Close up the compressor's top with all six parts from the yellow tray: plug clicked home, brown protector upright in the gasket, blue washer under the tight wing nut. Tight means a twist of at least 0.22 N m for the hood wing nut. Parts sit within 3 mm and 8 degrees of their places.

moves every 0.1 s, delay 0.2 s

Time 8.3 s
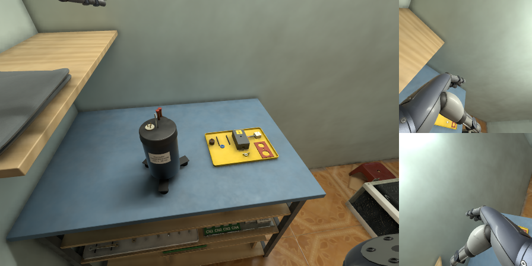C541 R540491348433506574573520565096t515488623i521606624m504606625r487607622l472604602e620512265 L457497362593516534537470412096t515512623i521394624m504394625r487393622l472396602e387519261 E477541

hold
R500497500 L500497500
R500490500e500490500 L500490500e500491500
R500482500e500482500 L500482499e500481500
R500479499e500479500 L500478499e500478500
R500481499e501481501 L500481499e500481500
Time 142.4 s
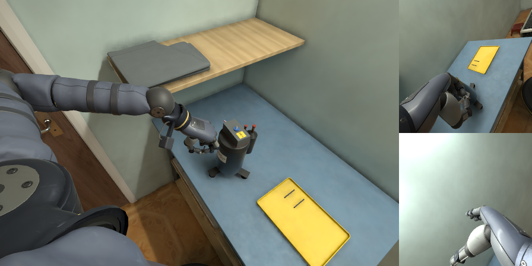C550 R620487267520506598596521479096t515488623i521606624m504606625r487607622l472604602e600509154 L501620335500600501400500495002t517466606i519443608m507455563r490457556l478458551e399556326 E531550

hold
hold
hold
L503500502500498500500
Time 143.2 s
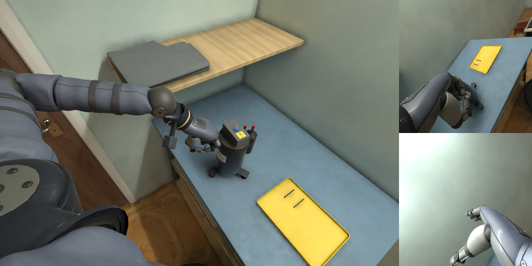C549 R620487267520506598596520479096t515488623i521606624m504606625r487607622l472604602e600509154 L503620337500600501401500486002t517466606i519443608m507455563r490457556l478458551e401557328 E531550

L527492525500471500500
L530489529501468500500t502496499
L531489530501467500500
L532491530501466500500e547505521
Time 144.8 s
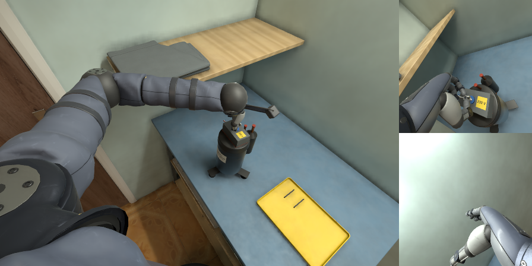C550 R620487267520506598596520479096t515488623i521606624m504606625r487607622l472604602e600509154 L530620363499600500464500407002t519466607i519443608m507455563r490457556l478458551e440567343 E531550

L500508499
L500508499
L500506500
L500505500
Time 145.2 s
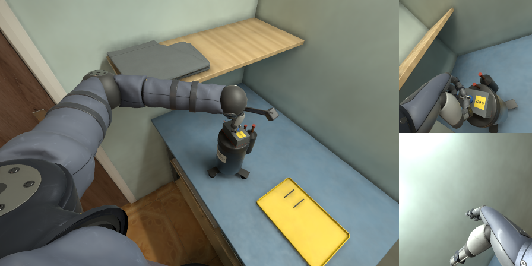C550 R620487267520506598596520479096t515488623i521606624m504606625r487607622l472604602e600509154 L530622363498600500465500406002t519466607i519443607m507455563r490457556l478458551e441568343 E531550

L500503500t499496498
hold
hold
hold
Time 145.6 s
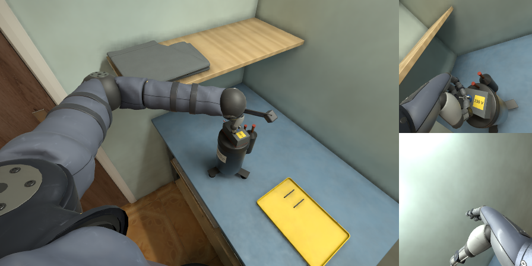C550 R620487267520506598596520479096t515488623i521606624m504606625r487607622l472604602e600509154 L530623363499600500464500407002t518466607i519443607m507455563r490457556l478458551e441569343 E531550

L501501500500518500500
L501501500499537500500e475489498
L500500501499545500500
L500501501500545500500e482484499
L501501501500541499500
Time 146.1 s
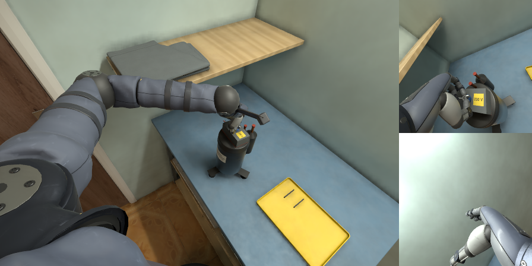C549 R620487267520506598596520479096t515488623i521606624m504606625r487607622l472604602e600509154 L530624363498600500441499419002t518466606i519443607m507455563r490457556l478458551e435566342 E531550

L501500501500537499500
L501500501500535500500
L501500501500534500500
L501500501500535499500
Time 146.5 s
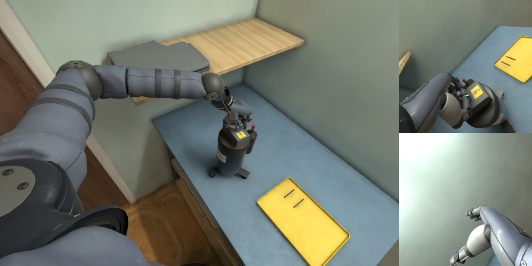C549 R620487267520506598596520479096t515488623i521606624m504606625r487607622l472604602e600509154 L531624363499600501403499475002t518466606i519443607m507455563r490457556l478458551e431561342 E531550

L501500501499538499500
L502500501499541500500e528507504
L502500500500543500500
L502500500500545500500
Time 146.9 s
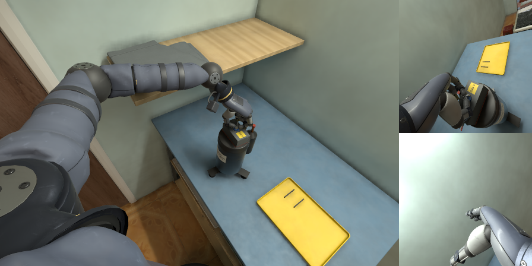C549 R620487267520506598596520479096t515488623i521606624m504606625r487607622l472604602e600509154 L531624363500600501402500522002t519466606i519443607m507455563r490457556l478458551e436564343 E531550

L502500499500546501500
L502500499500546501500
L501500499500545501500e551493498
L501500499500545501500
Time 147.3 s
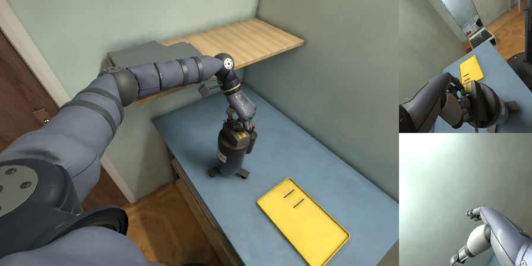C549 R620487267520506598596520479096t515488623i521606624m504606625r487607622l472604602e601509154 L532624363501600502444499583002t519466606i519443607m507455563r490457556l478458551e458566344 E531550

L501500499500546501500e552491491
L501500499500545501500
L501500499500532502500
L501500500500514502500
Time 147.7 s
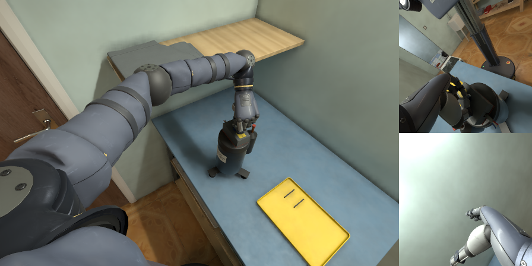C549 R620487267520506598596520479096t515488623i521606624m504606625r487607622l472604602e601509154 L532624362503600500508499600002t519466606i519443607m507455563r490457556l478458551e478563341 E531550

hold
hold
hold
Lt499498499i500502499
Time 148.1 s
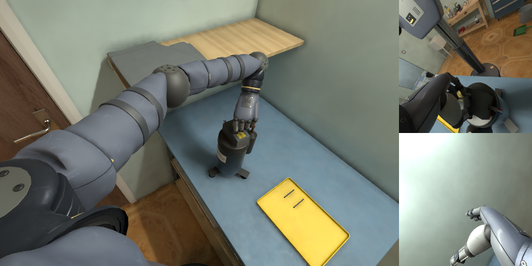C549 R620488267520506598596520479096t515488623i521606624m504606625r487607622l472604602e601509154 L532624362502600500528500596002t519466606i519443607m507455563r490457556l478458551e481562340 E531550

Lt500501500i500499500
Lt500502500i500498500
Lt500504501i500497500
Li499497500
Lt500502500
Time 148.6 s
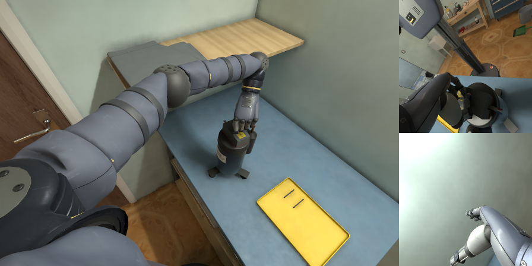C549 R620488267520506598596520479096t515488623i521606624m504606625r487607622l472604602e600509154 L532624362501600500528500596005t519467606i518441608m507455563r490457556l478458551e482562340 E531550

Li500497500m500501504r500502504l500501502
Lt499500499i500498500m500501506r500501503l501502505
Lm500500506r500502507l500501504
Lt499500500m500500506r500500504
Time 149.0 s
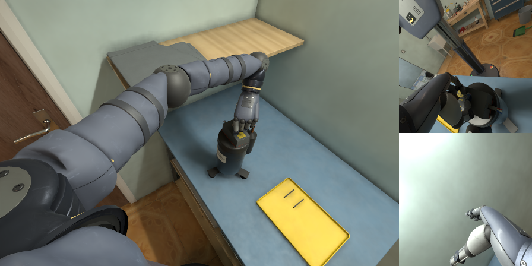C550 R620488267520506598596520479096t515488623i521606624m504606625r487607622l472604602e600509154 L532624362501600500528500596009t519470606i518437608m507455565r490458558l478459552e482562340 E531550

L500498500m500501505r500500504l500500502
L500496500m500501504r500500502
L500494500r500500502
L499493500r500500502l500500502
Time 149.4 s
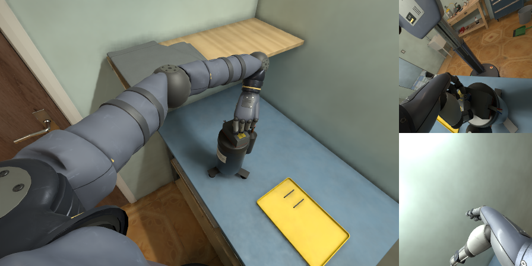C550 R620488267520506598596520479096t515488623i521606624m504606625r487607622l472604602e600509154 L532624362501600500528500596009t518470606i518436608m507456572r490458563l478460556e481562340 E531550

L499492500r500500502
L500492500r500501501
L500494500r500501501
L500496500
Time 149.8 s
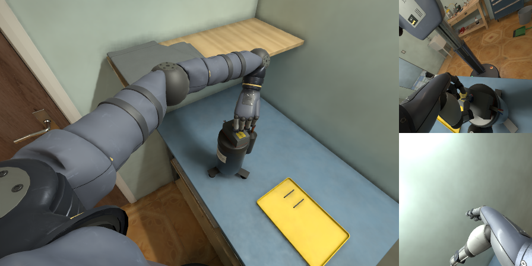C550 R620488267520506598596520479096t515488623i521606624m504606625r487607622l472604602e600509154 L532620362501600500528500596008t518470606i518436608m507457574r490459565l478460558e481561340 E531550

Ll501501501
hold
hold
L499499500505489496500t500499500i500501500e474496509
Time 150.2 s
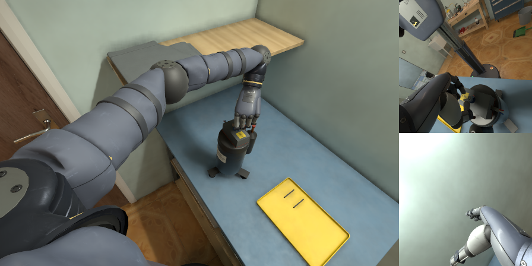C550 R620488267520506598596520479096t515488623i521606624m504606625r487607622l472604602e600509154 L532619362501600500528500596008t518470606i518436608m507457574r490460566l479461559e480560340 E531550

L498497500510478492500
L496495501512473490500
L497496501511471490500
L498498500507462494500
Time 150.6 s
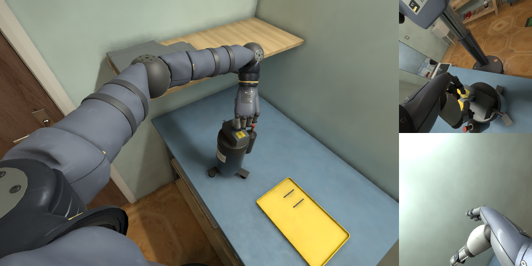C550 R620487267520506598596520479096t515488623i521606624m504606625r487607622l472604602e600509154 L532618363508599514502486599007t518469606i518437608m507457574r490460566l479461560e464558345 E531550

L500499500503452498500e461497501
L501500501500449499500
L501499501500450499500
L499500500500452499500
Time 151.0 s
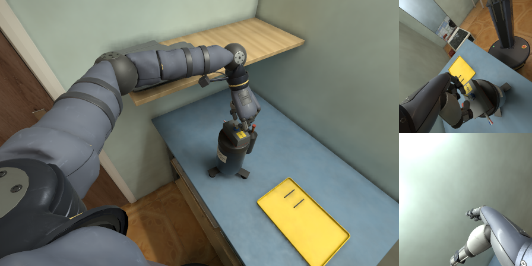C550 R620487267520506598596520479096t515488623i521606624m504606625r487607622l472604602e601509154 L531617363501597524448480583007t518469606i518437608m507457574r490460566l479461560e451558345 E531550

L498500500500456499500e483491499
L499500500500459499500
L500499501500460500500
L500500500500461500500
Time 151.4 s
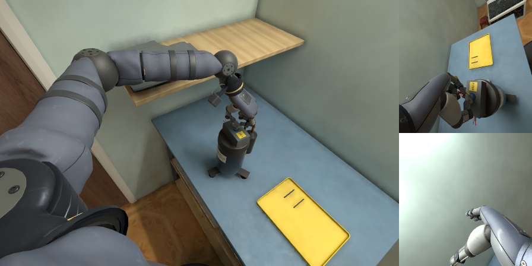C550 R620487267520506598596520479096t515488623i521606624m504606625r487607622l472604602e601509154 L531617364486597520407480531007t518469606i518437608m507457574r490460566l479461560e441556345 E531550

L500500500500461500500
L499500500500459500500e504495501
L499500500500457500500
L500499499500454500500
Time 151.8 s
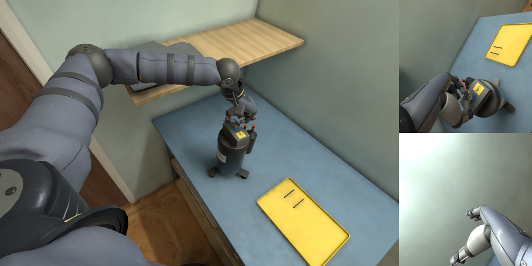C550 R620488267520506598596520479096t515488623i521606624m504606625r487607622l472604602e600509154 L530617363477597507408480466007t518469606i518437608m507457574r490460566l479461560e440553345 E531550

L500500499500451500500e521501502
L500501499500450500500
L500504499500454500500e526504501
L500510499500469500500e519506500
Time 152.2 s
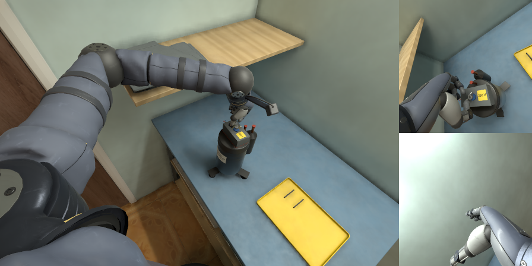C549 R620488267520506598596520479096t515488623i521606624m504606625r487607622l472604602e601509154 L530618363479597490453481414007t518469606i518437608m507457574r490460566l479461560e448554346 E531550

L499515500500490501500e509505500
L499511500500518501500
L500504500500541500500
L500500501500551500500
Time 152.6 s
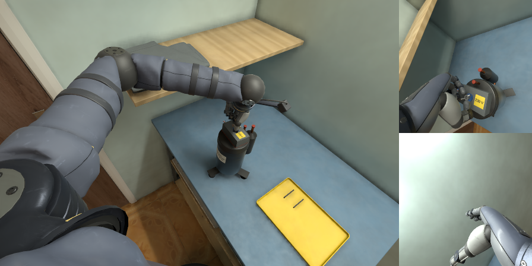C549 R620488267520506598596521479096t515488623i521606624m504606625r487607622l472604602e600509154 L530622362481597485474481406007t518469606i518437608m507457574r490460566l479461560e452555346 E531550

L499500500500551500500e475496498
L500500500500548499500
L501500500499545499500
L501500500499542499500
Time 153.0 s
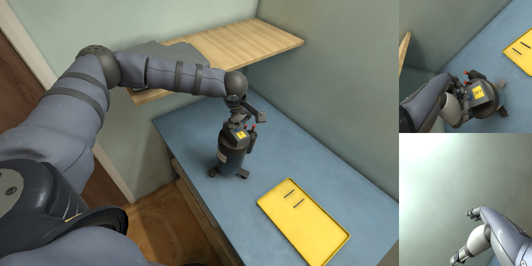C550 R620487267520506598596520479096t515488623i521606624m504606625r487607622l472604602e601509154 L530622363476597502418480447007t518469606i518437608m507457574r490460566l479461560e444554345 E531550

L501500500500540499500e498499500
L501500500500539500500
L501500500500539500500
L501500499500541500500
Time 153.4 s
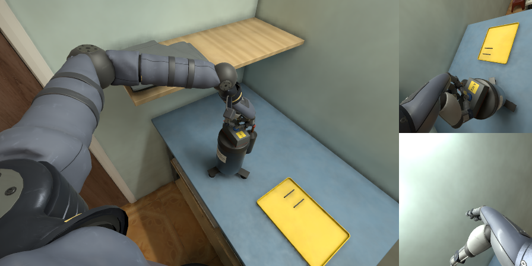C550 R620487267520506598596520479096t515488623i521606624m504606625r487607622l472604602e600509154 L530622363482597516402480506007t518469606i518437608m507457574r490460566l479461560e439554345 E531550

L500500499500543500500
L500500500499546500500
L500500500500549500500t499500500e525505501
L500500499500551500500
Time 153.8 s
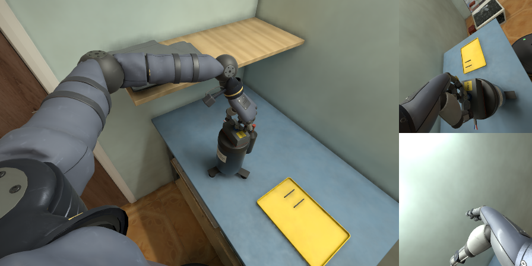C550 R620487267520506598596520479096t515488623i521606624m504606625r487607622l472604602e600509154 L531622364496597523430481569008t518469606i518437608m507457574r490460566l479461560e445558345 E531550

L500500499500553500500
L500501499500554500500e537499499
L500500499500550500500
L500499500500531500500t499499500
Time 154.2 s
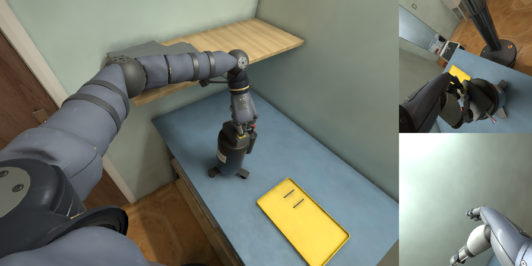C550 R620488267520506598596520479096t515488623i521606624m504606625r487607622l472604602e600509154 L532623363515597519500481598008t518470607i518437608m507456574r490460566l479461560e459560345 E531550

L500500500501511501500
hold
hold
L501497500500478500500t499499499
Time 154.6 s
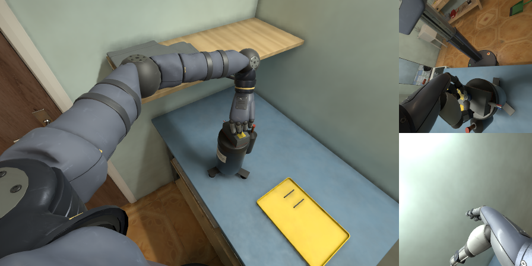C550 R620487267520506598596520479096t515488623i521606624m504606625r487607622l472604602e600509154 L532622363519597514527481595007t518469607i518437608m507456574r490460566l479461560e464559345 E531550

L501493501500455500500e470497503
L499490501500447500500e463493503
L498490501500447500500
L499492501500448500500t501501501
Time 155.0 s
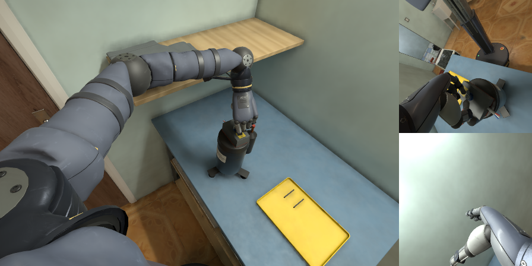C550 R620487267520506598596521479096t515488623i521606624m504606625r487607622l472604602e600509154 L532620363508597522475481595006t517468606i518437608m507456574r490460566l479461560e454558345 E531550

L500494501500450499500
L500497501501453499500e477490499
L500499500500457500500
L499499500500460499500
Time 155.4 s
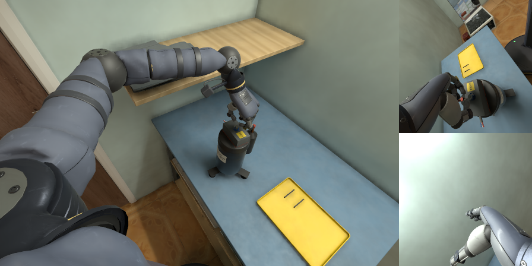C550 R620487267520506598596520479096t515488623i521606624m504606625r487607622l472604602e601509154 L531618364491597522417480552007t518469607i518437608m507456574r490460566l479461560e443555345 E531550

L499500500500461499500
L499500500500462500500e497491500
L500500500500462500500
L500500500500461500500
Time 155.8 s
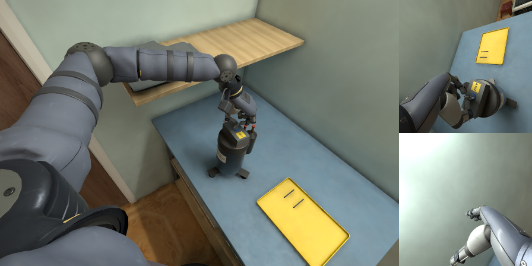C550 R620488267520506598596520479096t515488623i521606624m504606625r487607622l472604602e601509154 L530618364480597514402481497007t518469607i518437608m507456574r490460566l479461560e439551345 E531550

L500500499500459500500
L500500499500455500500e513496502
L499500500500452500500
L500499500500449500500
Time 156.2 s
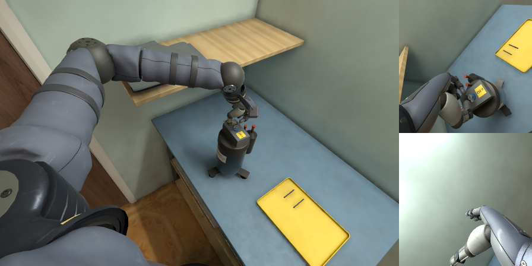C550 R620487267520506598596520479096t515488623i521606624m504606625r487607622l472604602e600509154 L530618363476597500422481440007t518469607i518437608m507456574r490460566l479461560e443550346 E531550

L500500499500447500500e529501502
L500502499500449501500
L499503499500454501500
L500509499500469501500
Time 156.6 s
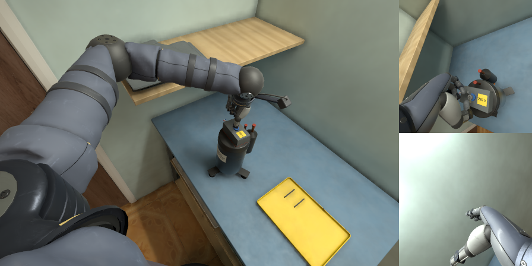C550 R620486267520506598596520479096t515488623i521606624m504606625r487607622l472604602e600508154 L530616362484597484485481403007t518469607i518437608m507456574r490460566l479461560e454549346 E531550

L500515499500490501500
L499512500499518500500
L499504501499541500500e477494501
L499500500500552500500e471492500
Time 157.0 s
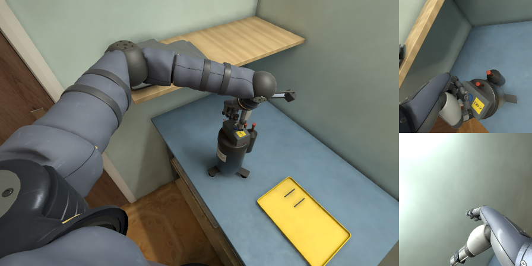C550 R620486267520506598596521479096t515488623i521606624m504606625r487607622l472604602e599508154 L530621362486597481500481402007t518469607i518437608m507456574r490460566l479461560e457552346 E531550

L500500500500554499500
L501501500500552499500
L501500500500550500500t499500499e479495499
L501500500500547500500
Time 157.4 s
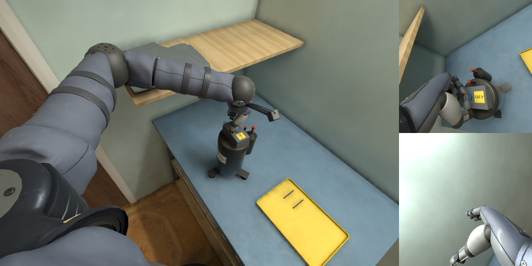C549 R620489267520506598596520479096t515488623i521606624m504606625r487607622l472604602e601510154 L530624363476597496432481430008t518469607i518437608m507456574r490460566l479461560e446554346 E531550

L500499500499543499500
L500499500499539499500t499500500
L500500500500538499500
L500500500500538500500
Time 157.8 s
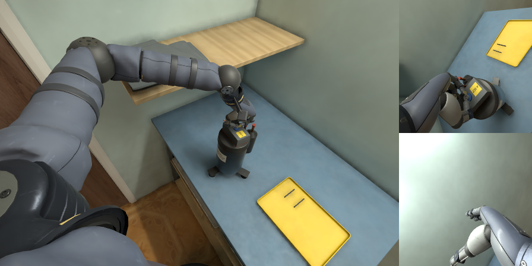C550 R620486267520506598596520479096t515488623i521606624m504606625r487607622l472604602e600508154 L530622363479597511403480486008t518469606i518437608m507456574r490460566l479461560e440551345 E531550

L501500500500538500500
L501500499500540500500e508507500
L500500500500542500500t499499500
L500500500500546500500i500501499
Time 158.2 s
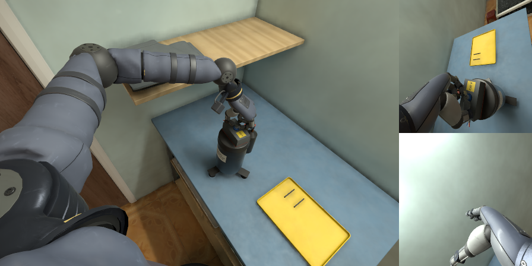C550 R620487267520506598596520479096t515488623i521606624m504606625r487607622l472604602e600509154 L531622363488597521411480542008t518469606i518437608m507456574r490460566l479461560e442555345 E531550

L500500499500549500500
L500500499500551500500e529502501
L500500499500553500500
L500500500500554500500
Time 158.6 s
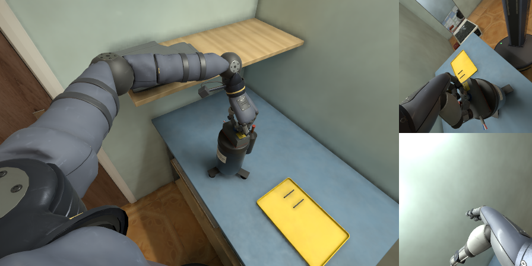C550 R620488267520506598596520479096t515488623i521606624m504606625r487607622l472604602e600509154 L531623363506597523461481590007t517469606i518437608m507456574r490460566l479461560e452558346 E531550

L500500499500550501500
L500500499500531501500
L501500500501511501500i500501500e509496499
L500500500501502501500
